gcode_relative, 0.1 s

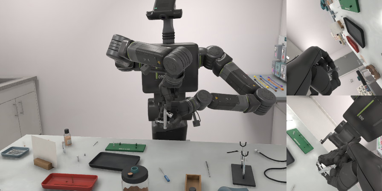R 441 -37 217, -6 -2 -100, -98 -17 6, 8, tips 17 31 106, 18 64 108, 7 44 74, -10 40 66, -22 39 60. L 450 -46 151, 92 -34 -22, 35 94 0, 0, tips 18 -35 106, 19 -55 108, 7 -45 62, -11 -43 55, -23 -42 51. Base. Camera 1377 -71 502, -97 -5 -24, -4 100 -4

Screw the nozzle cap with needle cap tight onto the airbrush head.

T1 G91 G1 X-0.4 Y0.1 Z-0.1 A-0.3 B-0.1 C0.0 S0.0
